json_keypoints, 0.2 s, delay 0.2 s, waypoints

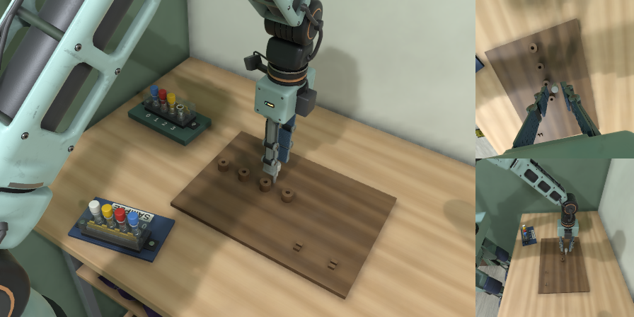R 562 -55 79, -1 0 -100, 100 -6 -1, 32. Base. Camera -22 -306 676, 63 36 -69, 52 -85 3
{"arm": {"points": [562.3, -54.2, 198.8, 535.6, -53.2, 78.9, 587.7, -56.3, 78.7]}, "base": [0.0, 0.0, 0.000]}

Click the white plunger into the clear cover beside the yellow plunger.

{"arm": {"points": [562.9, -53.4, 190.5, 535.6, -53.3, 70.8, 587.8, -56.3, 70.3]}, "base": [0.1, 0.5, 0.000]}
